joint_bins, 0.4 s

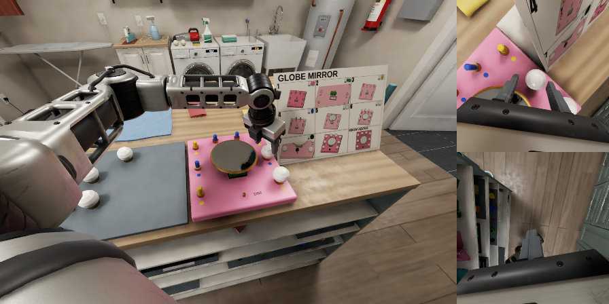R joints 118 109 -115 138 -103 93 -121, 272 -401 1012, 15 -9 -98, -50 -87 0, 0. L joints 84 37 -89 93 73 -72 39, 541 128 989, 32 -12 -94, -34 -94 0, 57. Torso joints 469. Base. Head 28 43. Camera 114 38 1348, 65 34 -68, 47 -88 0

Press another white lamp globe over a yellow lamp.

127 128 126 128 126 126 128 0 132 182 130 172 132 123 128 150 130 128 128 128 128 128
